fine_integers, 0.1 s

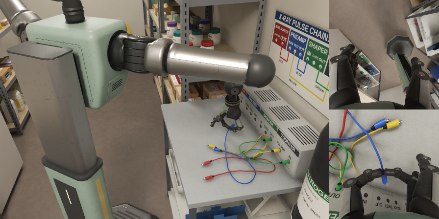R 400 -458 73, 10 2 -100, 28 96 4, 1, tips 0 -12 129, 23 79 144, 0 6 130, -23 78 145. L 373 357 327, 0 0 -100, 0 -100 0, 126, tips 0 76 145, 23 -74 147, 0 -74 147, -23 -74 147. Camera -592 -688 819, 73 42 -54, 47 -88 -4
39981,-45757,7322,4288,30183,465,69,0,-1207,12884,2303,7876,14441,0,633,13028,-2303,7810,14466,37310,35670,32698,31411,2,-30,12610,0,7575,14485,2303,-7410,14652,0,-7410,14652,-2303,-7410,14652

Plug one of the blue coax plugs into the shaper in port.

42680,-47753,7173,9011,29041,81,30,0,-738,12625,2303,8494,14184,0,128,12726,-2303,8487,14108,37277,35698,32697,31395,-1,-29,12610,0,7576,14485,2303,-7410,14652,0,-7410,14652,-2303,-7410,14652
